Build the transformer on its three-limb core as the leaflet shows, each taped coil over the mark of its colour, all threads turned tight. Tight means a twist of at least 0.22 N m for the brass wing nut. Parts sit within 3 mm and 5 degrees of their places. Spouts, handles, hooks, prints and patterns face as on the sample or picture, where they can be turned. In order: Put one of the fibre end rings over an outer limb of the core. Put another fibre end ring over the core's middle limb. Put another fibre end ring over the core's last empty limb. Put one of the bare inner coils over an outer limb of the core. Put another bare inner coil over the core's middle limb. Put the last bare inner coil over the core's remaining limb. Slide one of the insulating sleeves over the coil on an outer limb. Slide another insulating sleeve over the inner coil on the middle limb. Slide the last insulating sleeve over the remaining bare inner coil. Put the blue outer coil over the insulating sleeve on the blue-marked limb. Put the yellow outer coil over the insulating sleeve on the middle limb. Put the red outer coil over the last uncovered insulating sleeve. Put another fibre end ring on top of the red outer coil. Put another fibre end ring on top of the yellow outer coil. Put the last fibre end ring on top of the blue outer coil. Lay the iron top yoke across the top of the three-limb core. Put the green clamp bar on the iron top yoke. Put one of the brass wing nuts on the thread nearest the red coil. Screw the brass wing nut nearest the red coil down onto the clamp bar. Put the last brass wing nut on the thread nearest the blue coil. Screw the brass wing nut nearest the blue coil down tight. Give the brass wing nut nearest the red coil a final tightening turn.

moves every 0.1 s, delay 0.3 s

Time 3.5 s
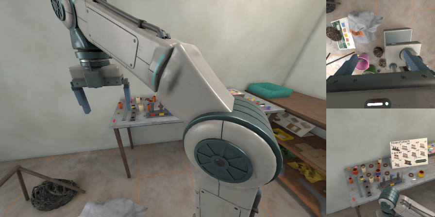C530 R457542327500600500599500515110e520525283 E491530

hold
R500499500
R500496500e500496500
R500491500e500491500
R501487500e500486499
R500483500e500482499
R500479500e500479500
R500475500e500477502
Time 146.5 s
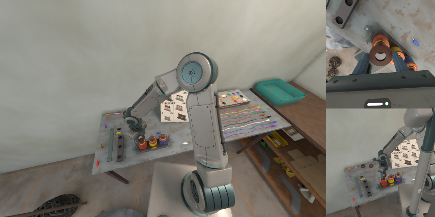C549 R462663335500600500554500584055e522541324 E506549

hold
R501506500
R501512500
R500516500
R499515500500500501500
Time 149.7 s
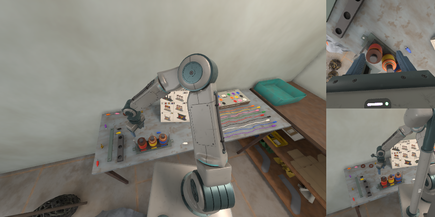C549 R457660348497600502554500584074e524544328 E506549

R482520550503500503500e490534523
R481520550503500503500
R482520550503500503500
R482520550502500504500
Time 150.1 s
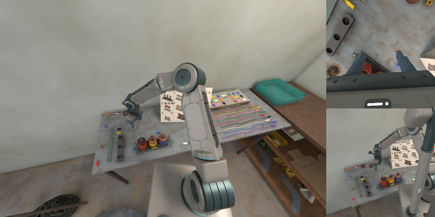C549 R450667368493600504554500584074e521557339 E506549

R481520549502500504500
R482519549503500503500
R482518547503500503500
R483517544503500503500
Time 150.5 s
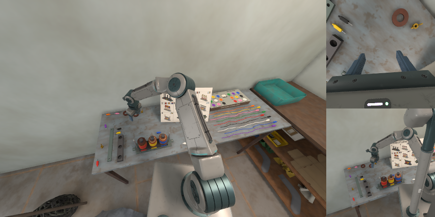C549 R443675388489599507554500584074e516572348 E506549

R486515536502500503500
R490510525
R494505514
R498501506501500501500
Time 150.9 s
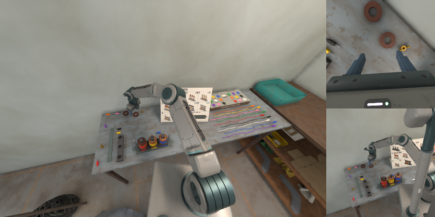C549 R436683407485598509554500584074e509589352 E506549

R499500502
hold
hold
R500507500
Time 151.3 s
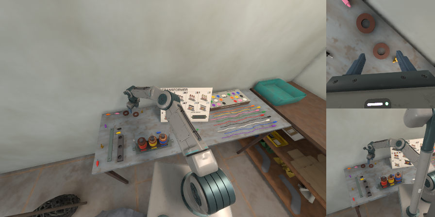C549 R434686414484598510554500584074e505598353 E506549

R500516500
R500529500
R500536500
R500532500e497523501
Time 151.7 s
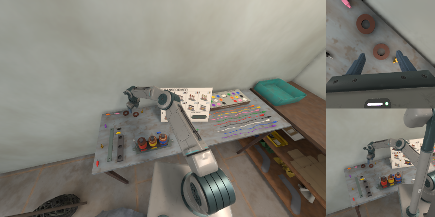C549 R434686414483598511554500584074e505598353 E506549

R500523500e498518501
R501511500e500509501
hold
hold
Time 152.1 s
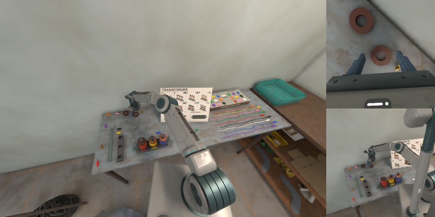C549 R434699414483598511554500584074e503606353 E506549

hold
hold
R500500500500500500476
hold
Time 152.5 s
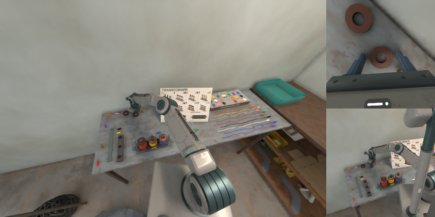C549 R434702414483598511554500584074e503609353 E506549

hold
hold
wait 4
R500495500
R500488500500500500492
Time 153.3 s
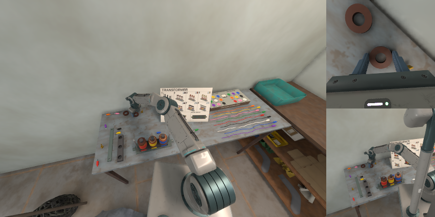C549 R434702414483598511554500584055e503609353 E506549

R503477496500498500500
R508467488500495500500
R515464476500491500500
R522469463500486500500
R527476453499482500500e540452498
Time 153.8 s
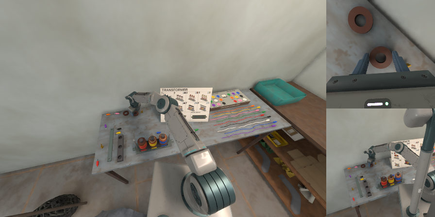C549 R434698413483598511553500585055e505605353 E506549

R530479450499480500500e542458496
R531480450499480499500e539462493
R530481450500480499500e536465490
R529480450500480500500
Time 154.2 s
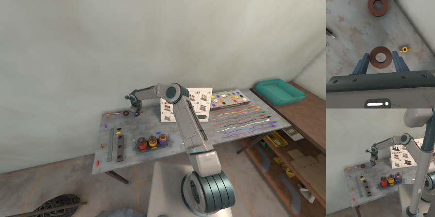C549 R441685401481598508538499593055e517585353 E506549

R530481450499479500500
R530480450499479500500
R530481450499480500500
R530481450499480500500
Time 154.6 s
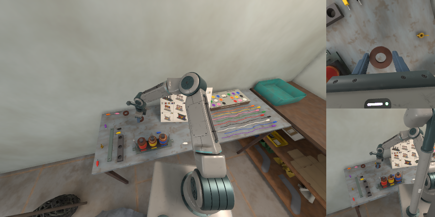C549 R453677381480598503511499599055e532570349 E506549

R531483450499480499500
R530487451500480499500e528482484
R528494453500481500500e525487486
R523499461499484500500
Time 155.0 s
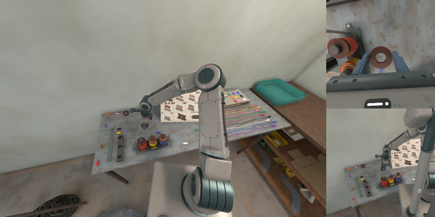C549 R465669361480598497484499599055e545559342 E506549

R517501472499488500500
R509501484499493500500
hold
hold
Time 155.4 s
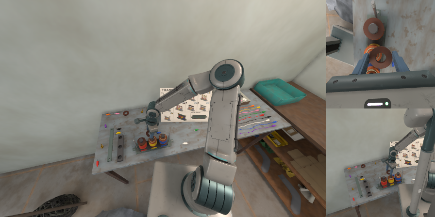C549 R476666342481598492459499591055e554552336 E506549

hold
hold
R500503500
R500508500
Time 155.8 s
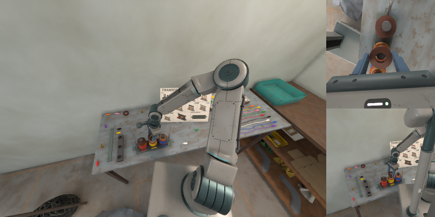C549 R479666338482598490454500589055e556552335 E506549

R500510500
R500510500
R501511500
R501514500
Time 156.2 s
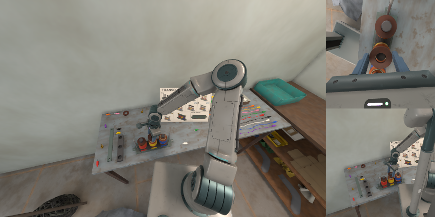C549 R479668338482598490454500589055e555552336 E506549

R500514500
R500512500
R500507500
hold
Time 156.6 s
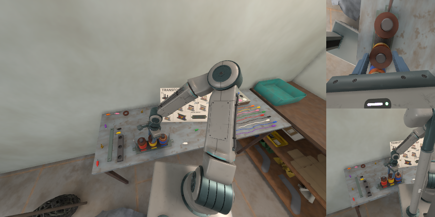C549 R479673338482598490454500589055e553554338 E506549

hold
R500500500500500500511
hold
hold
hold
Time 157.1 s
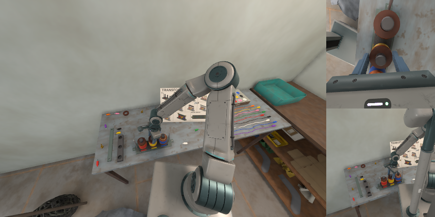C549 R479676338482598490454500589055e551556339 E506549

R500499500
R500492500
R499484501
R494473506500504501500
R488468513500508502500e510492491
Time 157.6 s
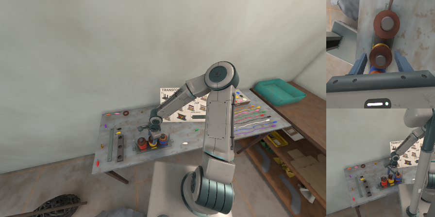C549 R479676338482598490454500589066e551556339 E506549

R478478524499513503500
R471495531498517504500
R466507536498519505500
R465510537499520505500
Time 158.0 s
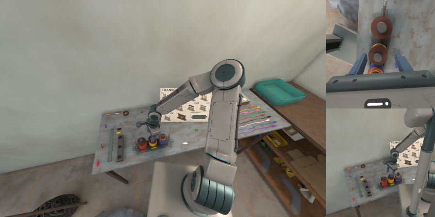C549 R476667341480598492459499591066e554552336 E506549

R467510537500520505500
R467510537500520505500
R466510537500520505500
R466510537501520505500
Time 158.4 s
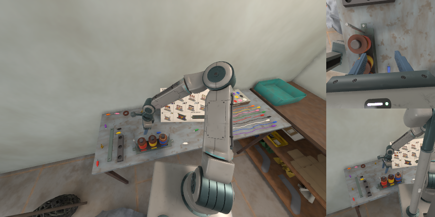C549 R464667354473596495482500598066e548557341 E506549

R467510537501520505500
R467510537501520505500
R468510538502521505500e466514504
R467510538502521505500e464514502
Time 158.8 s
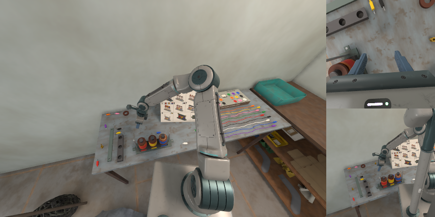C549 R451671369467594503510500600066e536562345 E506549

R468510538502520504500e461515500
R468510538503520504500e459516498
R468510538503520504500e458518497
R468510538503520504500e457522496
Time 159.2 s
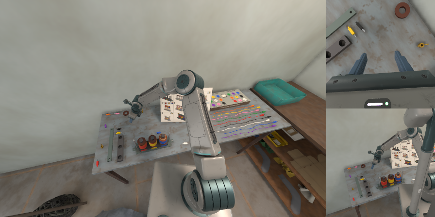C549 R438675384463592514537500593066e523568347 E506549

R468510539504520504500e458525494
R469511537504520504500
R471509535504519504500
R474508533504518503500
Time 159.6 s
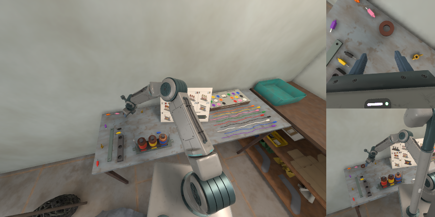C549 R425680400464589527561500579066e507576346 E506549

R480506525503514502500
R487505516502509501500
R495502508
hold
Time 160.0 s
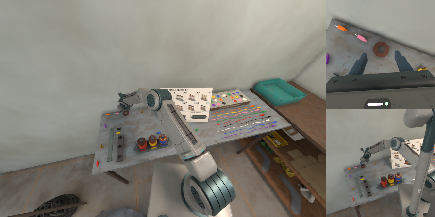C549 R413683414469586540580500560066e492588344 E506549

hold
R500500500
hold
hold
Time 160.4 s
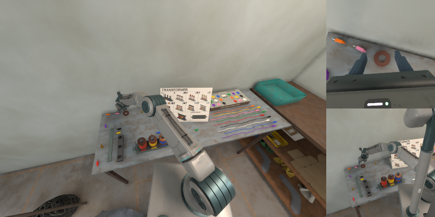C549 R410685418472585544584500554066e487594343 E506549

R501503500500502500500
R501508500500504500500
R500517500500506500500
R500524501500507500500
R501528501
R501528500
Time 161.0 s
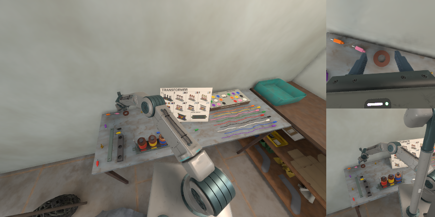C549 R410686418473585545586500552066e486595342 E506549

R501522500
R500515501
R500508500
hold
